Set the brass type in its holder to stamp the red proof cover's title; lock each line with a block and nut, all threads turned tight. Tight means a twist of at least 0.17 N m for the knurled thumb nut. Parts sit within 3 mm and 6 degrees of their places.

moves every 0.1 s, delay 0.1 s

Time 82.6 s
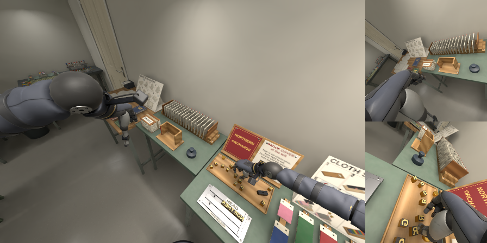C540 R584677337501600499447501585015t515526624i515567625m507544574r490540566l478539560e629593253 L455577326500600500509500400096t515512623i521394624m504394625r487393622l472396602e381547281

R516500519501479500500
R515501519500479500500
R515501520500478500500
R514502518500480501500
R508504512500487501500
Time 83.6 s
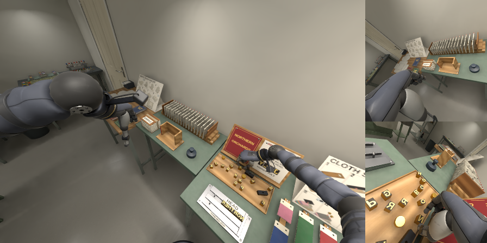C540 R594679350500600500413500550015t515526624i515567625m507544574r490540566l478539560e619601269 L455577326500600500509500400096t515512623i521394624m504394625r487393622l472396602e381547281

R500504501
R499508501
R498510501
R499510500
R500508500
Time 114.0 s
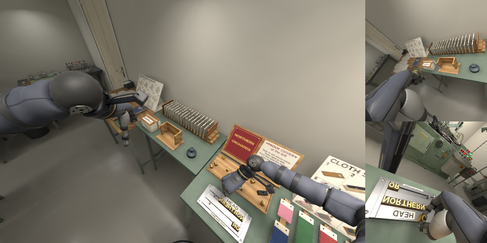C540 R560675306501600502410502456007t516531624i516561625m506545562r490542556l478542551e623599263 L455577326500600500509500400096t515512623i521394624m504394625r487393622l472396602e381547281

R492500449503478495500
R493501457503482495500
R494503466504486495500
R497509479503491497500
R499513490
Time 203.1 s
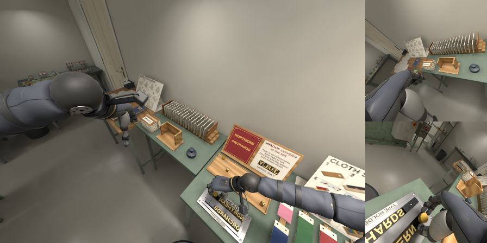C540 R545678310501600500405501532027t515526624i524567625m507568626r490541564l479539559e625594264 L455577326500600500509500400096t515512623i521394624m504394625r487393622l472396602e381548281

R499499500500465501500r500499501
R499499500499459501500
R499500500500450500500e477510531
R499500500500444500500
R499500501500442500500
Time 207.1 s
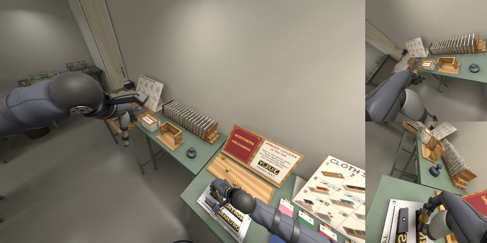C540 R544679310499600500479500598018t515530624i523563625m507562625r490543556l478542551e611619235 L455577326500600500509500400096t515512623i521394624m504394625r487393622l472396602e381548281

R500500500500549499500t500505499i500497499m500497499
R499500500500536499500t499500500i500500499m500501500e449522493
R500500500500521499500t500498500i500502500m500502500
R500500500500508499500t500497500i499503500m500503500
R500500500t501497500i500504501m500503500
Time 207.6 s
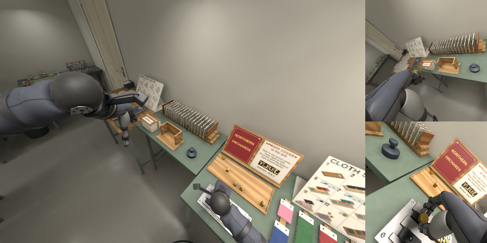C540 R545679310500600500554500584021t515528625i524564625m507564626r490543556l478542551e582635225 L455577326500600500509500400096t515512623i521394624m504394625r487393622l472396602e381548281

Ri500503500
Rm500503500r500498502l500499502
Rm500502500r500499504l500499503
Rr500498507l501498506
R500500501r500500505l501500504
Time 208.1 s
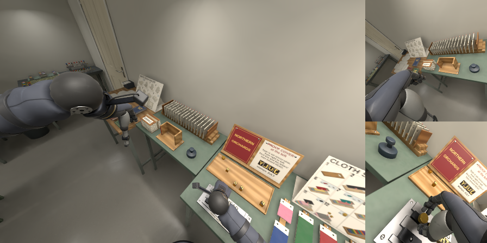C540 R544679310500600500555500583028t516525625i524568625m507568626r490542558l478541552e581635225 L455577326500600500509500400096t515512623i521394624m504394625r487393622l472396602e381548281

Rr500500502l500500502
Rt499500500r500500502l500500502
hold
Rr500500502
R500500500500498500500r500500502l501500501
R500498500500488500500r500499501l501500501
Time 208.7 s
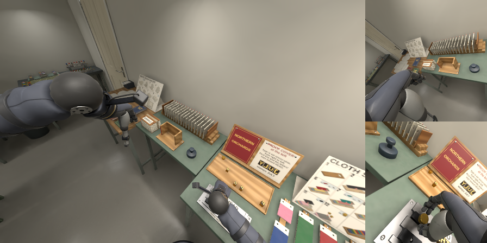C540 R544679310500600500555500584028t515525625i524568625m507569626r490541564l478540558e581635225 L455577326500600500509500400096t515512623i521394624m504394625r487393622l472396602e381548281

R500497500500476500500r500499501
R500498500500460500500r500499501l500499501
R501499499500448500500e572462523
R501499499500444501500
R500500500499444501500
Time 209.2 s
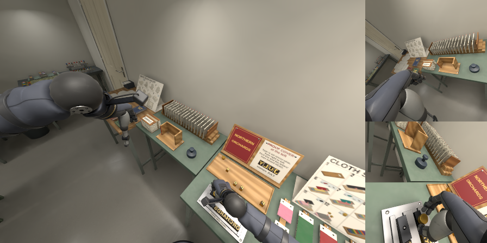C540 R544678310501600500490500599029t515525625i524568625m507569626r490540566l479539559e603625231 L455577326500600500509500400096t515512623i521394624m504394625r487393622l472396602e381547281

R500500500499449501500
R501499500499454501500
R501499500500458501500
R502499501500462501500
R501500501500465501500e503475537
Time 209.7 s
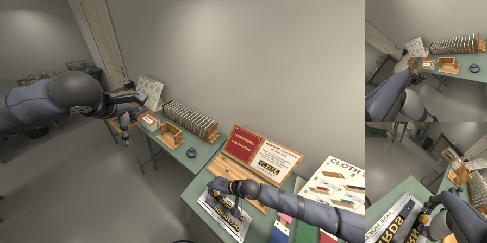C540 R544678310501600500416501554029t515525625i524568625m507569626r490540566l479539560e625600254 L455577326500600500509500400096t515512623i521394624m504394625r487393622l472396602e381547281

R501500502500465500500e498479537
R501500502500464500500
R500499501499463500500
R498499500499459500500
R499499500500452500500e478509529
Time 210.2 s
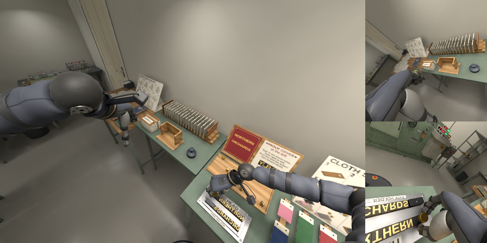C540 R545678310501600500401501489029t515525625i524568625m507569626r490540566l479539560e623593271 L455577326500600500509500400096t515512623i521394624m504394625r487393622l472396602e381547281

R499500500500446500500
R499500501499443500500
R499500501499443500500
R500500501500443500500e465503533
R500500500501443499500
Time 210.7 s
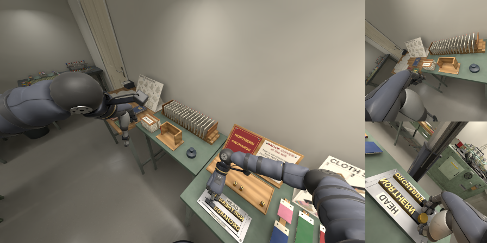C540 R544678310499600500459499409029t515525625i524568625m507569626r490540566l479539560e608598287 L455577326500600500509500400096t515512623i521394624m504394625r487393622l472396602e381547281

R500500500501443499500
R500500500500443499500
R500500500500442499500e473495520
R500501501501446499500t500506500i500495500m500494500
R499503501501459499500
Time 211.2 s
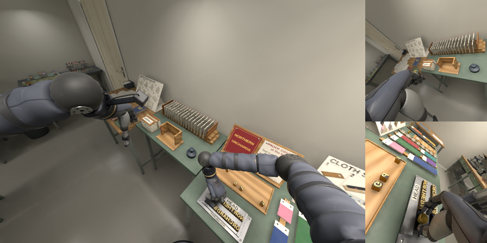C540 R544678310499600499561500421028t515525625i524568625m507568626r490540566l479539560e592598301 L455577326500600500509500400096t515512623i521394624m504394625r487393622l472396602e381548281

R499503500501474499500t500505500i500495500m500495499e489493510
R500502500t501503499i500499500
R500501500500502500500t501509497i499497499m499496498r500500498l500501498e498494504
R500501500500514500500t501513496i499495498m499494498r500500497l501500497e502498500
R501501500500526500500t501513496m499494498r500500497l501501497
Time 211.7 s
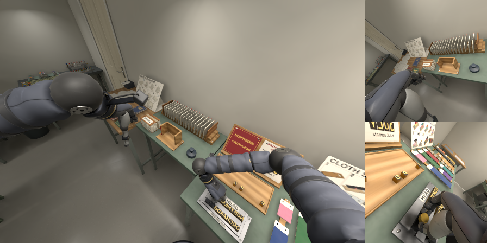C540 R544679311500600500580500440019t515530624i523564625m506564625r490540565l478539558e587595305 L455577326500600500509500400096t515512623i521394624m504394625r487393622l472396602e381548281

R501501500500541500500t501511497r500500497l501501497
R501501500500552501500r500500497
R500500500500556501500t501512496i499495498r500500497l500500498
R500500499500556500500r500500497l500500498
R500501499500556500500t501511497l500500498
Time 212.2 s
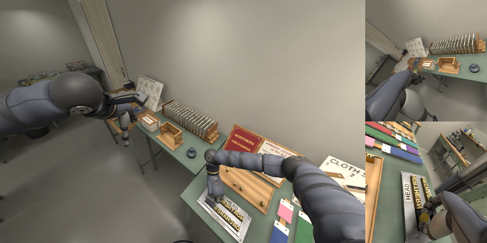C540 R544679311500600500506500400018t515531624i524564625m506564625r490540560l479540554e596597299 L455577326500600500509500400096t515512623i521394624m504394625r487393622l472396602e381548281

R500500499501556501500t500508498i499497499m501496498r500501497l500501498
R500500500501556501500t500509498i499496499m500495498l500501498
R500500500500556500500t500511497i499495499e534492468
R500500500500556500500t501512497m500494498r499501499l500501499
R500500500501554501500t501511497
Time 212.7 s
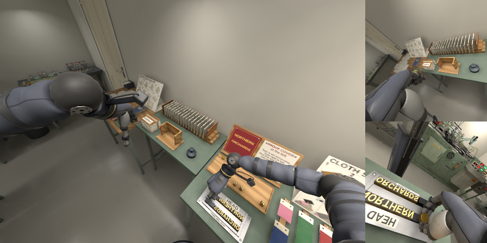C540 R544679311501600500415501447018t514531624i523564625m506564625r490541557l478541551e614596283 L455577326500600500509500400096t515512623i521394624m504394625r487393622l472396602e381547281

R500500500501547501500r500501499
R500501501500540500500t501512497r500502499
R499501501500536500500e510499480
R499500500501535500500e507510471
R499500500500535501500e502521463
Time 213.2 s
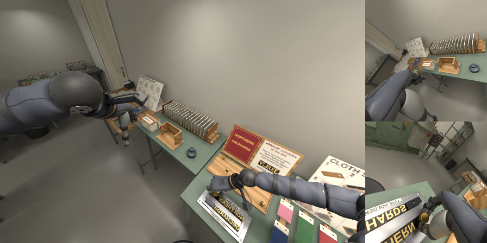C540 R544679310501600500403501526018t514531624i523564625m507564625r490543556l478542551e624592269 L455577326500600500509500400096t515512623i521394624m504394625r487393622l472396602e381548281

R499501501500535501500
R499501501500537500500e492529461
R499500501500541499500
R499500501501545499500
R499501501501551499500
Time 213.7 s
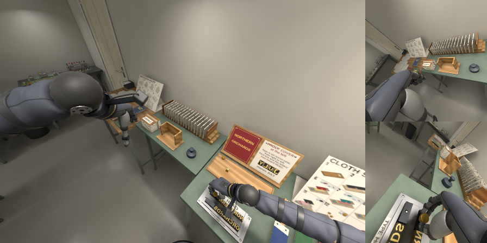C540 R544679310500600499444500583018t514530624i523563625m507564625r490543556l478542551e622606248 L455577326500600500509500400096t515512623i521394624m504394625r487393622l472396602e381548281

R500500502500556499500
R500500502500558499500
R500501501500554499500t501509498i500497499m500496499e427540476
R500500501500541499500t500502500i500499500m500499500
R500500501500527499500t500499500i500501500m500501500
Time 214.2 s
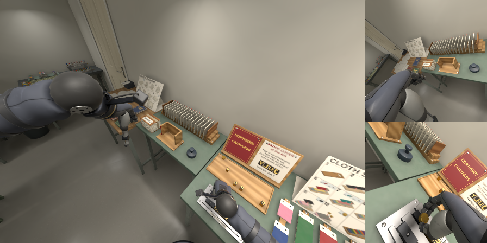C540 R544679310499600500540500592019t514530624i524563625m507564625r490543556l478542551e591631226 L455577326500600500509500400096t515512623i521394624m504394625r487393622l472396602e381548281

R500501501500513499500t500498500i500503500m500503500
R500501500500504500500t501498500i500504500m500504500
Ri500502500
hold
R499499500500496500500
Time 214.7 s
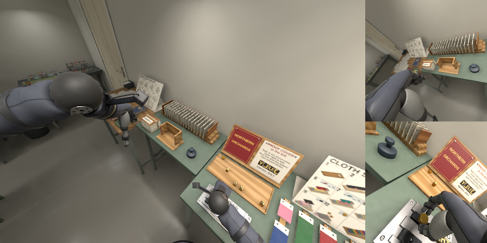C540 R544680310500600500555500583026t514526625i524567625m507568626r490543556l478542551e580635225 L455577326500600500509500400096t515512623i521394624m504394625r487393622l472396602e381548281

R499497500500486500500
R500497500500474500500t500499499r500499502l500499501
R501498500500459500500t500499500i500501501e559474514
R501499500500448500500t501499500r500498506l501498505
R500500500499443500500i500501500r500499504l501499503
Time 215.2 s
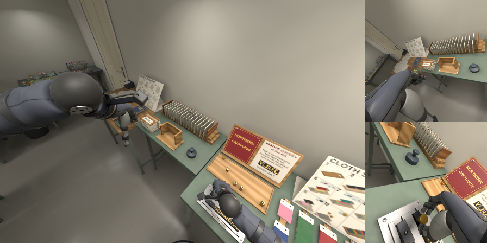C540 R544678311501600500509500600027t514525624i524567626m507568626r490542558l478541552e596629227 L455577326500600500509500400096t515512623i521394624m504394625r487393622l472396602e381548281

R499500500499444501500r500497504l501498504
R500500500500450501500r500498503l500499504
R501499500500454501500r500499503
R501499500499458501500l500500503
R502499501500463501500r500500502
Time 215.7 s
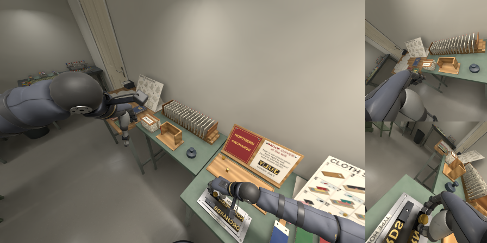C540 R544679310501600500423501564028t515525624i524568625m507568626r490539564l478539558e623604250 L455577326500600500509500400096t515512623i521394624m504394625r487393622l472396602e381547281

R502500500500465501500r500501501e502476537
R501500500499465500500r500501501e498479537
R500499501500464500500
R499499501500463500500
R499500500499459500500
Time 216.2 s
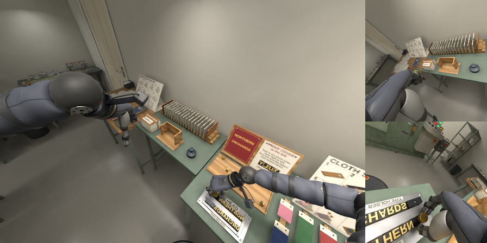C540 R544679310501600501400501502028t515525624i524568625m507568626r490540566l478539560e624592269 L455577326500600500509500400096t515512623i521394624m504394625r487393622l472396602e381547281

R500500500499451500500
R499500501500445500500e471510535
R499500501500443500500
R499500501500443500500
R500500500500443499500
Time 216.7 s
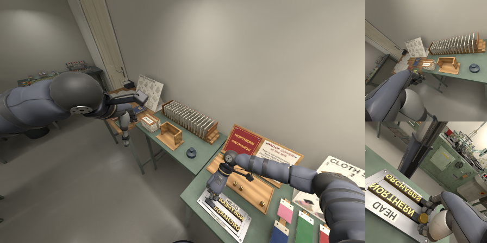C540 R544679310499600501442500419028t515525624i524568625m507568626r490540566l478539560e611598284 L455577326500600500509500400096t515512623i521394624m504394625r487393622l472396602e381547281

R500499500500443499500e465500531
R500500501500442499500
R500500501501442499500
R500500500501443499500
R500501500501448499500t500505500i500496500m500494500
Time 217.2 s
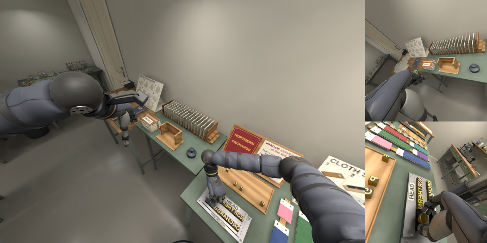C540 R544678310499600500545500411028t515525624i524568625m507568626r490540566l478539560e594598299 L455577326500600500509500400096t515512623i521394624m504394625r487393622l472396602e381547281

R500503500500460499500e484494512
R500503500500475499500t500505500i500495500e488490512
R500502501t500503499i500499500m499498499
R500501501500504500500t501509497i499498499m499496498r500500498l501501498e498496503
R500501500500516500500t501514496i499496498m500494497r500500497e502499500
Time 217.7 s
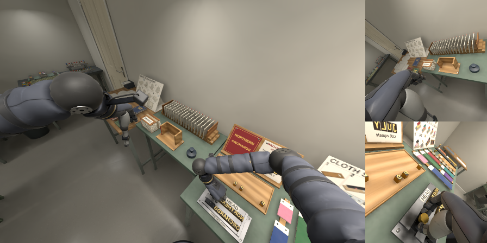C540 R544679311500600500583500444020t515529624i524564625m506564626r490540566l478539560e587595305 L455577326500600500509500400096t515512623i521394624m504394625r487393622l472396602e381548281

R500501500501527500500i499495498m500493497r500500497l501500497
R500501500500542500500t501509498i500496499m500494498r500500497l501500497
R501500500500553500500t501510498r500500497
R501500500500556500500t501511497i499495499m500493498r500500497l500500498
R500501500500556501500t501513496m500492497r500500497l500500498
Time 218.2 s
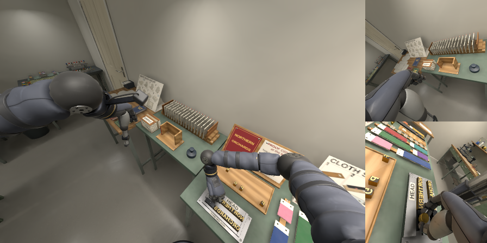C540 R544679311501600500525500403018t515530624i524563625m506564625r490540561l479539555e593596301 L455577326500600500509500400096t515512623i521394624m504394625r487393622l472396602e381547281

R500501500501556501500l500500498
R500501499501557500500i499494499r500501497l500501498
R500501500500557501500i499494498l500501498
R500501500500556501500e534492466
R500501500501556500500r499501499l500501499
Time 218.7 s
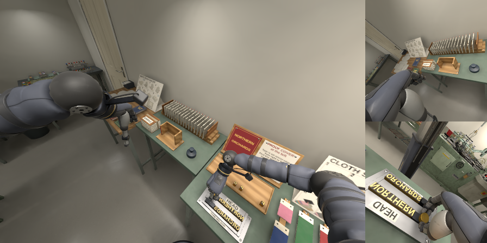C540 R544679311500600499426500432018t515531624i524563625m507564625r491541557l479540552e610597286 L455577326500600500509500400096t515512623i521394624m504394625r487393622l472396602e381547281

R500500500501553500500
R500500500501545501500
R500501500501539500500r500502499l500501499
R500501500501536500500t501512497i499495499e511500478
R499500500500535501500e507511470
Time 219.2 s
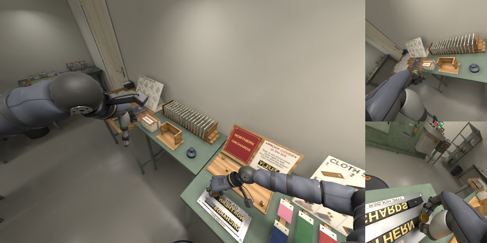C540 R544680310501600500401501514018t515531624i524563625m507563625r490543556l478542551e623592271 L455577326500600500509500400096t515512623i521394624m504394625r487393622l472396602e381548281

R499500500500535501500e501522463
R499501500500535500500t501511497i499496499m499494498
R499501500500538499500t501510497i499497499m499495498e491531459
R499501501500541499500t502511497m500494498
R500500501501546500500t502514496i499496499m500493498
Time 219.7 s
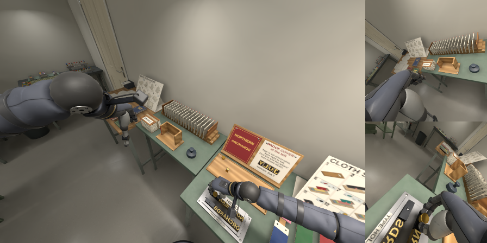C540 R544680310500600499433501574018t514530624i523562625m506563625r490543556l478542551e623603252 L455577326500600500509500400096t515512623i521394624m504394625r487393622l472396602e381548281

R500500501501552500500
R500501501500556499500
R500501501500557499500
R500500501500552499500t501509498i500497499m500496498e427538477
R500500501500540499500t500502500i500499500m500499500
